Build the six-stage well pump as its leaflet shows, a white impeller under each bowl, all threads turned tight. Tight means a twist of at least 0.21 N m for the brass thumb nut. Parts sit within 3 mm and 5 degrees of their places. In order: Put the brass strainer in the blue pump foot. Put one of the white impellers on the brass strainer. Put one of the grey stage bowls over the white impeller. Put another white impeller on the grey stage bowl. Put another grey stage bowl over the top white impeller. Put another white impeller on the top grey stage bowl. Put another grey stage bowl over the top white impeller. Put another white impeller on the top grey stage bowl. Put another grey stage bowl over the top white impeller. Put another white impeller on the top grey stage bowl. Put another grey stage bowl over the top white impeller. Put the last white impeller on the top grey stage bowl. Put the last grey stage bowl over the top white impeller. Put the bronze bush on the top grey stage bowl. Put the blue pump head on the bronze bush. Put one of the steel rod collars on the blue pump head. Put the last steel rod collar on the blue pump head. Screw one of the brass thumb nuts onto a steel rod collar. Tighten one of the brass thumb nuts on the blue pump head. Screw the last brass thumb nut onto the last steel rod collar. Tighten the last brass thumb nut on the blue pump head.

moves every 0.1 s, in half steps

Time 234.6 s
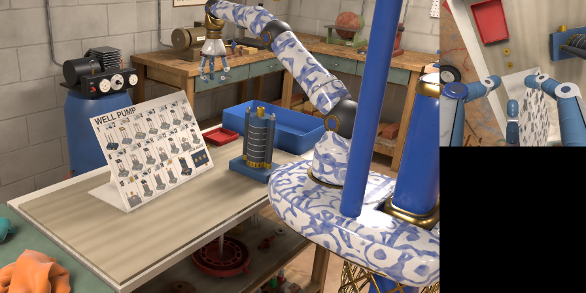C524 R500607654500600500512500401039t500473646i524514647m476514647e548556590

hold
R500516500
R498536502
R496562506
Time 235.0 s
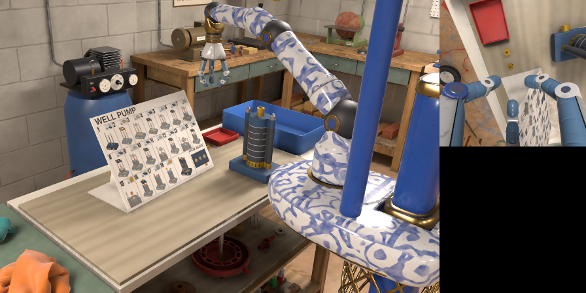C524 R500612654500600500512500401039t500473646i524514647m476514647e548556590

R495582508
R495604510502498500500
R493614511
R493618511
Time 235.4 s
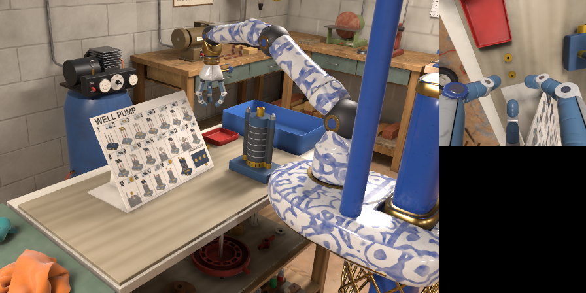C524 R498634657500600500513500401039t500473646i524514647m476514647e547560592

R493620511
R493620511
R493618509
R493608509
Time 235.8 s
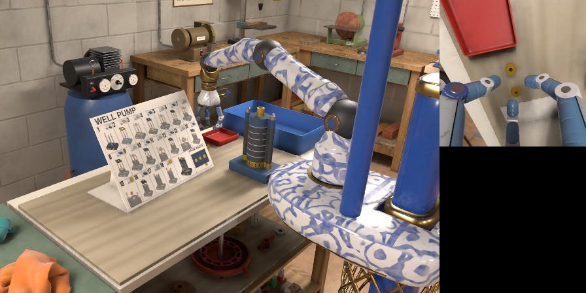C524 R497659659500600500513500401039t500473646i524514647m476514647e544571596

R495594508
R498568506
R498542502
R500520500
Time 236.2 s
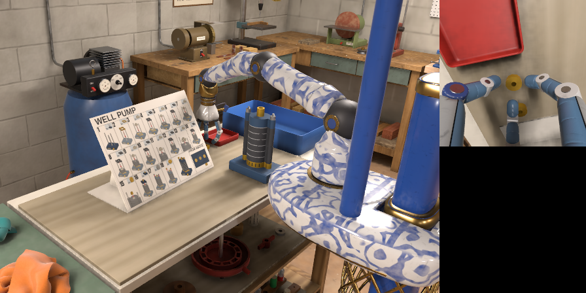C524 R496671660500600500513500401039t500473646i524514647m476514647e542581598

R500508500
hold
hold
hold
R498510496
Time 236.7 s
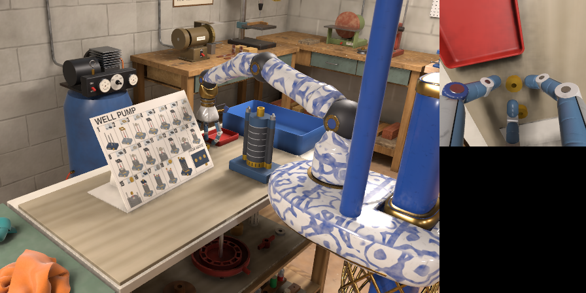C524 R496672660500600500512500401039t500473646i524514647m476514647e542581598

R499520494
R499522494
R500518498t500502500i498499500m502499500
R500514500t500508500i493496500m507496500
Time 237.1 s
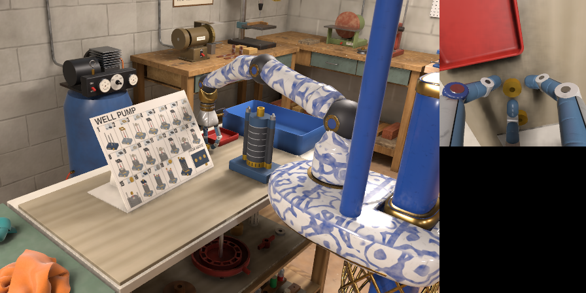C524 R496676659500600500512500401038t500473646i523513647m477513647e542583598

R500510500t500501499i498499499m502499499
Rt500505498i493496497m507496497
Rt500503500i497498500m503498500
Rt500503501
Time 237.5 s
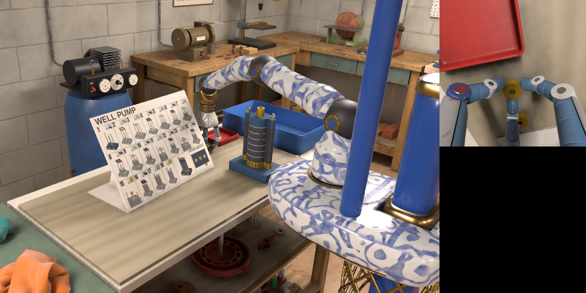C524 R496677659500600500512500401026t500478645i518510645m482510645e542584599

Rt500497502
R502498500t500499500
R502482500t500504498i496498498m504498498
R502458498t500508497i492495496m509496496
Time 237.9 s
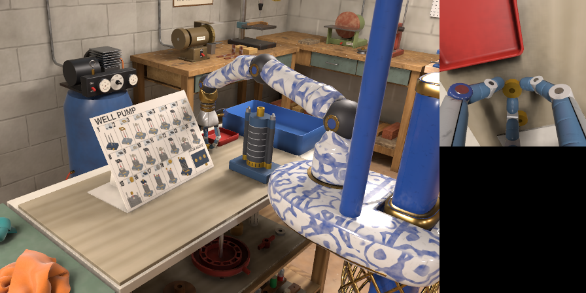C524 R496675659500600500513500401025t500479646i517510646m483509646e542583598

R509424489t500509497i490494495m510495495
R520402478498498500500
R533388461498496500500
R545386448498494500500
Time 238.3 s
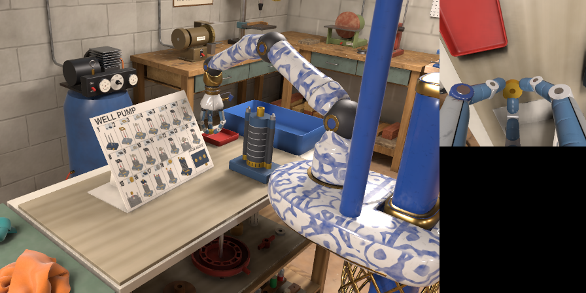C524 R500658654500600500514500401023t500480646i516509646m484509646e546565594

R549384440500494498500
R549386438498494498500
R549386440498494498500e546404434
R551386440498494498500e548414430
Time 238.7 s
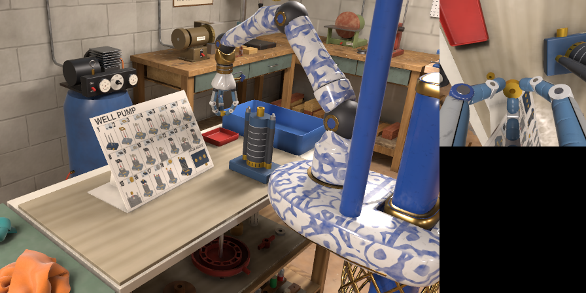C524 R510635642499600501518501402023t500480646i516509646m484509646e556541582

R556392432496494498500e554422428
R560404427496494500500e558430425
R565426421
R565452421498498498500
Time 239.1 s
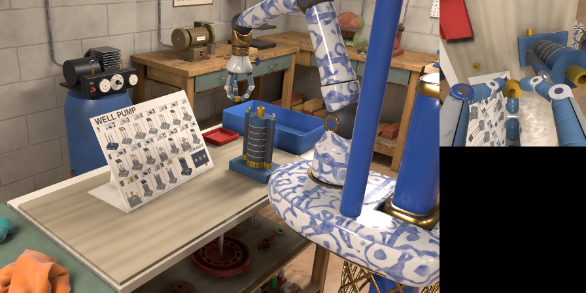C524 R524614625499600501521501402023t500480646i516509646m484509646e569526565

R551476438498498498500
R536490459
R518496479
R507498491
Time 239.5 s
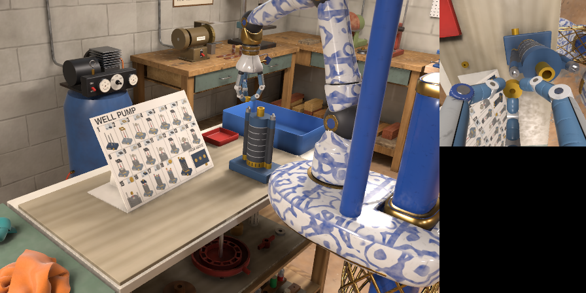C524 R530612618499600501522501403023t500480646i516509646m484509646e575520556

hold
Ri490495495
hold
hold
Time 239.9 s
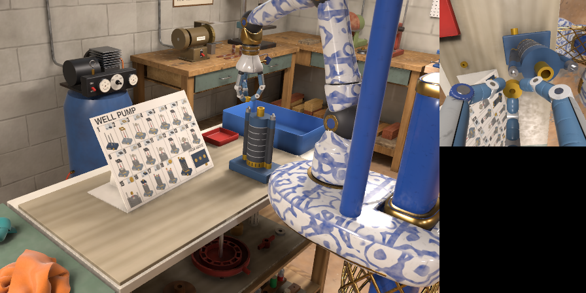C524 R530612618500600500522500403022t500480646i516510646m484509646e575520556

R502502500
R504506502
R504508502500498500500
R504508502
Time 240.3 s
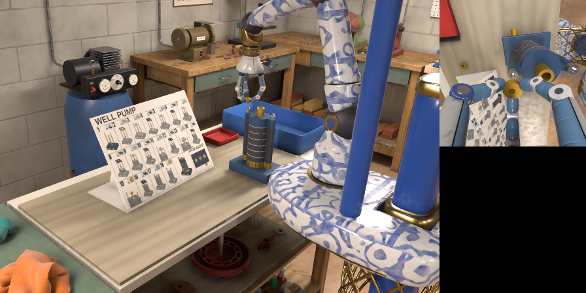C524 R531613618500600500523500403022t500480646i516510646m484509646e575521556

R504508502500498500500
R504508504
R504508502
R504508502500498500500
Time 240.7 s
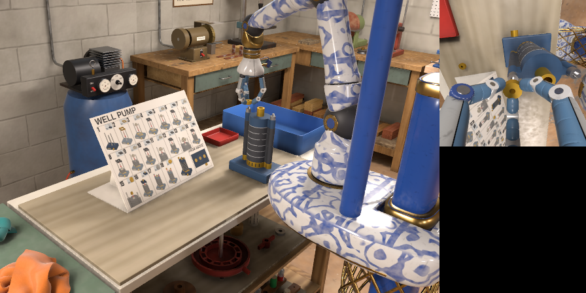C524 R532615619500600500524500403022t500480646i516510646m484509646e575521557

R504510500
R502510500
R500510500
R500508500
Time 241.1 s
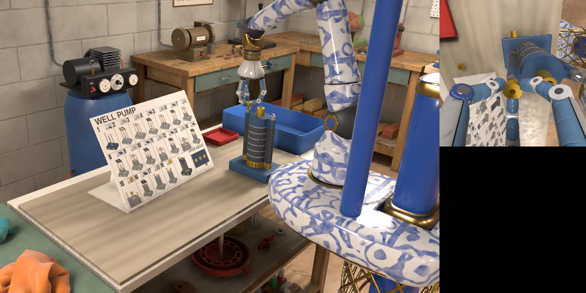C524 R532617619500600500524500403022t500480646i516510646m484509646e575521558

R500510500
R500500500
Ri492495496
hold
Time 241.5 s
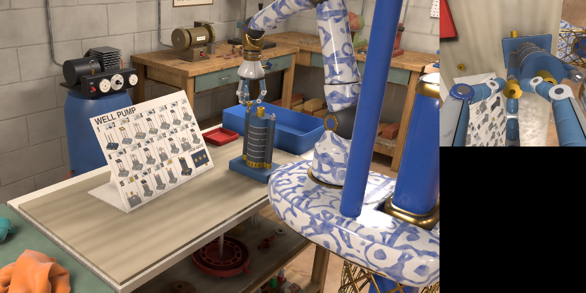C524 R532617619500600500524500403022t500480646i516510645m484509646e575521558

hold
hold
Rt500507497m510497496
R500496500
R498486500
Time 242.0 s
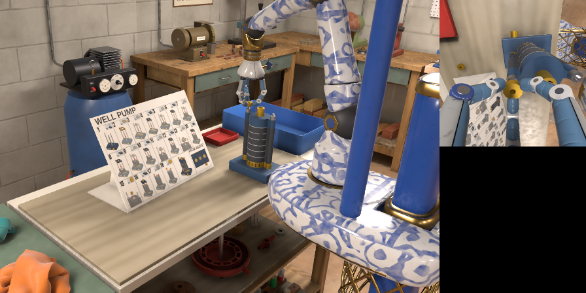C524 R532617619500600500524500403022t500480646i516510645m484510646e575521558

R496478498
R493478493
R491484491
R492490495
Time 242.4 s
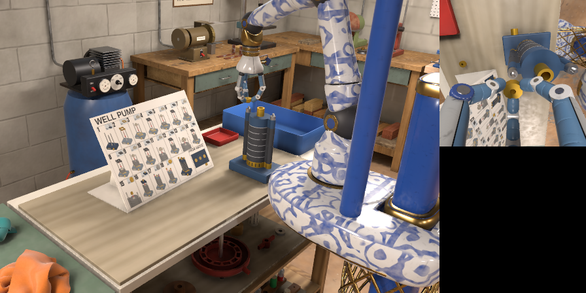C524 R531613617500600500524500403022t500480646i516510645m484510646e575520556

hold
hold
hold
R502502500
R504506502
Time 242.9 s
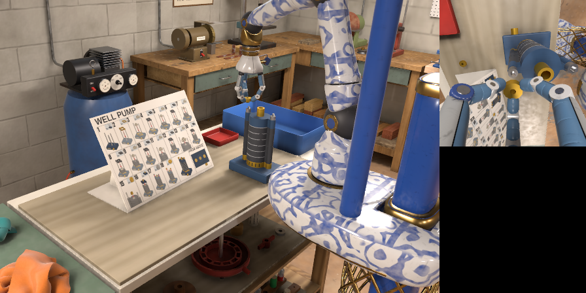C524 R531613617500600500524500403022t500480646i516510645m484510646e575520556

R506508504
R506510504
R506510504
R504510504
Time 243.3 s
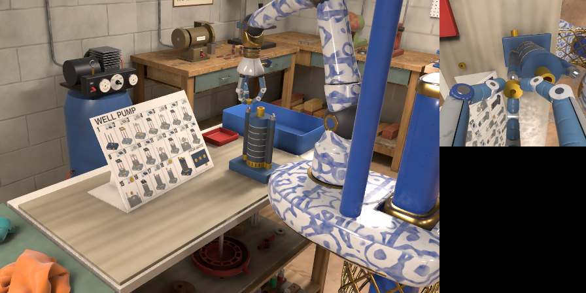C524 R532615618500600500524500403022t500480646i516510645m484510646e575521557

R504510502
R504510500
R502512500
R500512502
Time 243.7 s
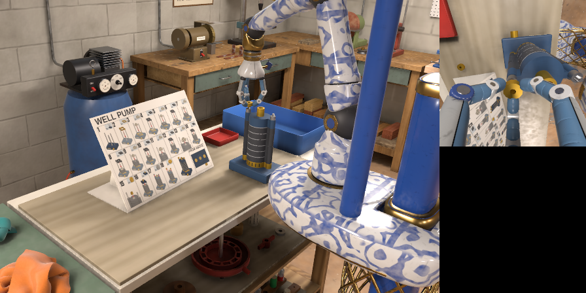C524 R532617619500600500524500403022t500480646i516510645m484510646e575521558

R500508500
hold
hold
R500502500500508500500i490496496m508496496
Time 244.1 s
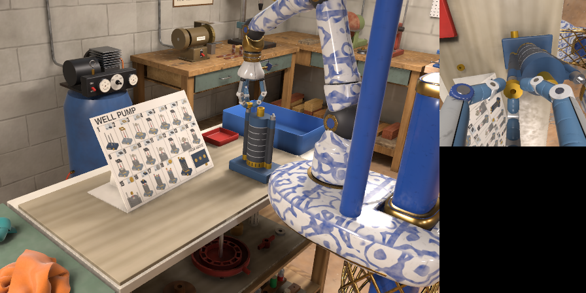C524 R532618619500600500524500403022t500481646i517510646m485510646e575521558

R500502500500548500500
R500500500500594500500
R500500502500618500500
R500502502500624500500
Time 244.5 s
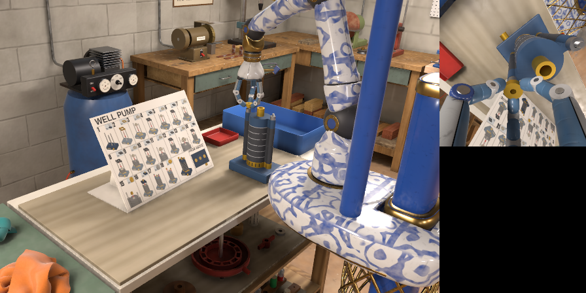C524 R532618619500600500470500405022t500481646i517510646m485510645e574521558

R500502502500624500500
R502500502500624498500
R502500500500624498500
R502502500500624500500
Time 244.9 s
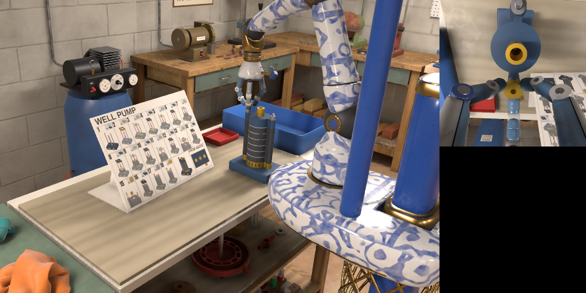C524 R533618619500600500407500463022t500481646i517510646m485510645e572521557

R502502500502624500500
R502500500500624500500
R502500500500624500500i489496495m507494496
R502502500500624500500
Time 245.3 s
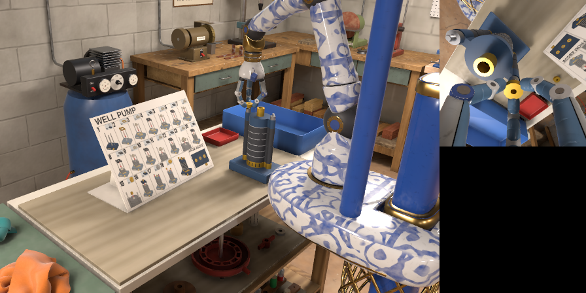C524 R533618619500600500419500559022t500481645i517510646m485510645e570521555

R502500500502624500500i489497496
R502500500500622500500
R502500498500624500500
R502500498500622498500i489496495
